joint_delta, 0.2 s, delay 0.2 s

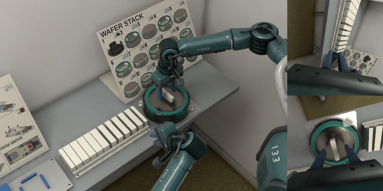R joints 91 27 -99 70 -86 82 -123, 569 -165 962, 1 1 -100, 24 97 1, 60. L joints 58 31 -73 126 21 -88 -23, 466 43 996, 73 -19 -66, 64 -17 75, 18. Torso joints 429. Base. Camera 83 564 1920, 42 -52 -74, -79 -61 -2

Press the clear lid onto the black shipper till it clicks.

R557530524556526560525500
